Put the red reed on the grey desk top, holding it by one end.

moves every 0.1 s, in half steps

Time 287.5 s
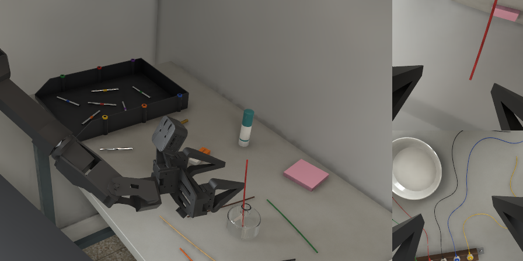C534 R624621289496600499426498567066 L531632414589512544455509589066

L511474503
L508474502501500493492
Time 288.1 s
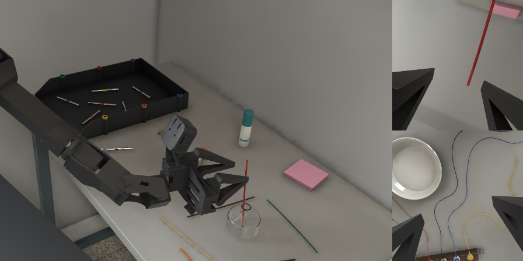C534 R624621289496600499426498567066 L535633418589512544455507589036

L539488542502500499500
L529486528502500499490
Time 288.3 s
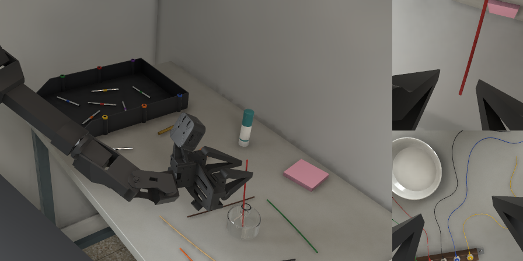C534 R624621289496600499426498567066 L537634421589512545454506589026

L518482515
L513478507500500496474
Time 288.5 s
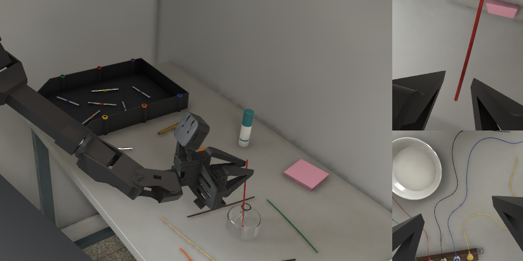C534 R624621289496600499426498567066 L538635422589513545454505589011

hold
hold
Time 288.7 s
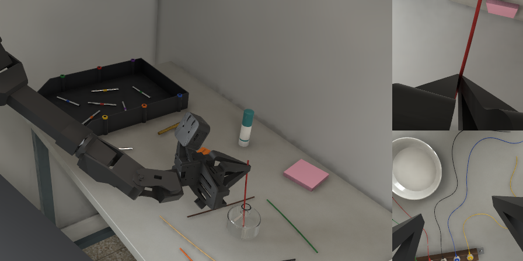C534 R624622289496600499426498567066 L539635422589513545454505589002

L505476502500500496500
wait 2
L503444501499500494500
L501412502498500492500
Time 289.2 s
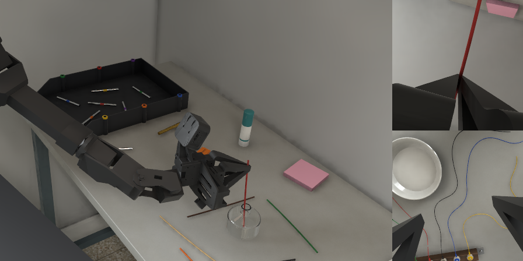C534 R624622289496600499426498567066 L539635422589513545454505589002

L498390501497500490500
L498370501
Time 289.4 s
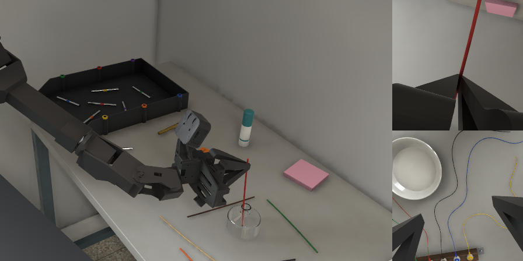C534 R624622289496600499426498567066 L538633423588514545454504589002

L496352502
L493350504
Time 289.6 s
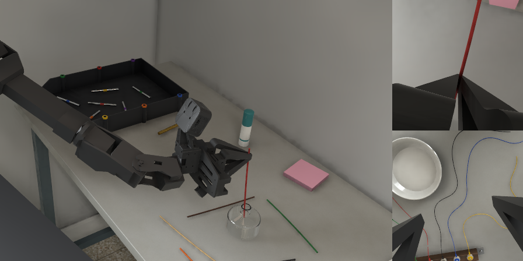C534 R624622289496600499426498567066 L538627423588513545454504589002

L492356507
L490364508
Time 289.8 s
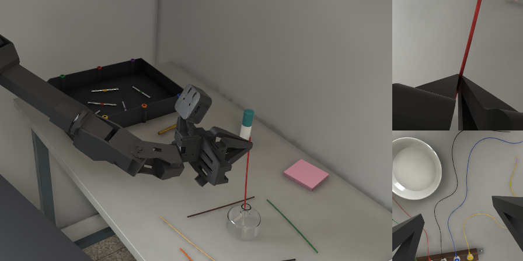C534 R624622289496600499426498567066 L538621423588513545454504589002

L492384507
hold
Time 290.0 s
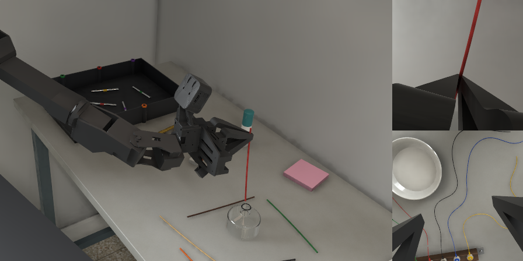C534 R624622289496600499426498567066 L537617423589513545454505589002

hold
hold
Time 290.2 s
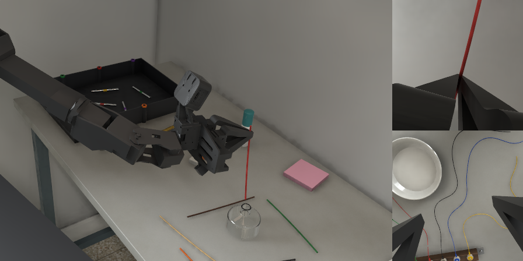C534 R624622289496600499426498567066 L537617423588513545454505589002

L485430518488496495500
L469432531479490503500
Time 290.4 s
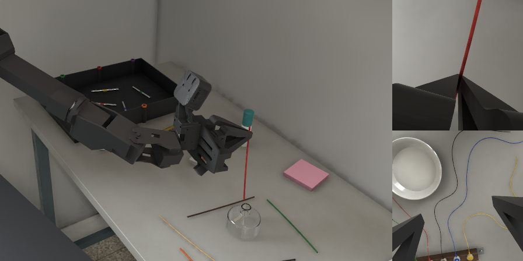C534 R624622289496600499426498567066 L536618424588515545454505588002

L449436553464482513500
L434440571453476519500
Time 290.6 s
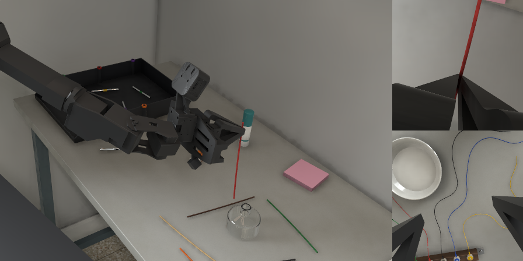C534 R624622289496600499426498567066 L533618427584525548449509585002

L422450582447472524500
L415458586444470526500
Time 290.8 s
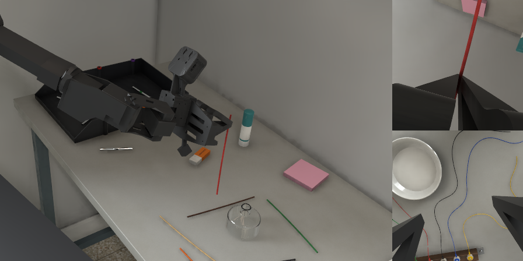C534 R624622289496600499426498567066 L529618432579535549443514581002

L412468585442468527500
L409476584442468527500
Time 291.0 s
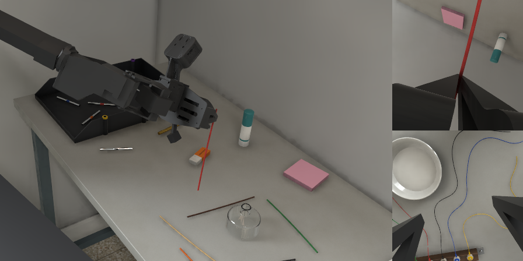C534 R624622289496600499426498567066 L520621440569553549433519572002

L412486580442466527500
L414496579442466527500
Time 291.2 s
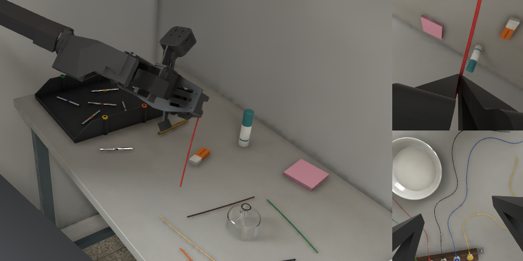C534 R624622289496600499426498567066 L515623444561564547427522565002

L420508574443466529500
L424518569443468529500
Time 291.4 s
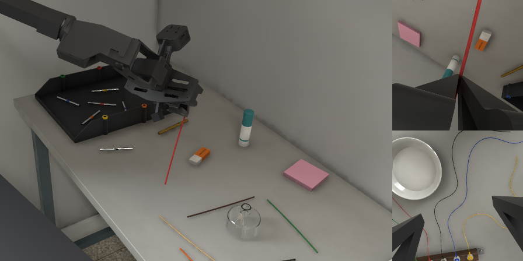C534 R624622289496600499426498567066 L509627450550576542420522555002

L430530564443468529500
L434538559443468529500
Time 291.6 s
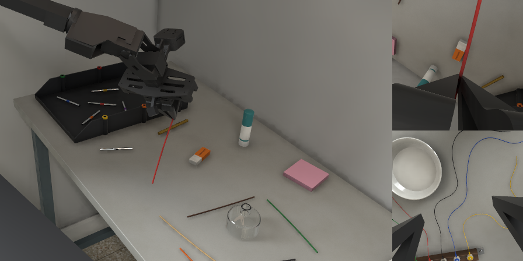C534 R624622289496600499426498567066 L502633456536588531412521542002

L441550555445466528500
L449568549446468530500
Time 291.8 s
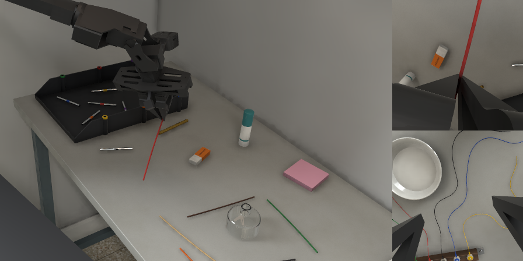C534 R624622289496600499426498567066 L497638460526595520407518531002

L459592538447468532500
L468604529447470532500
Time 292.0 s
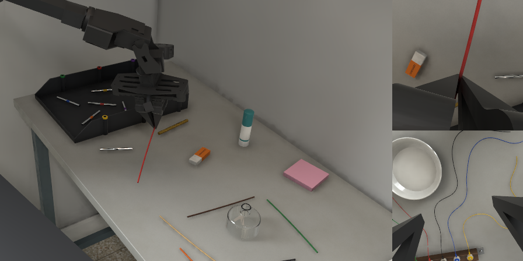C534 R624622289496600499426498567066 L493646462515599508403513521002

L479606521452472529500
L488602516461476524500
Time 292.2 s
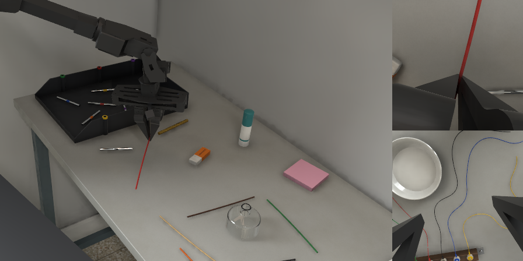C534 R624622289496600499426498567066 L491655464506600496401506513002

L497588511472482515500
L502572508482488508500
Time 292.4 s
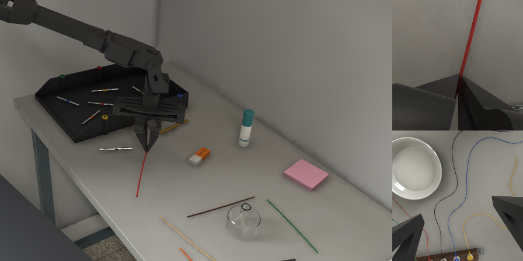C534 R624622289496600499426498567066 L490664464501599489400502507002

L507550505
L509530504495498498500
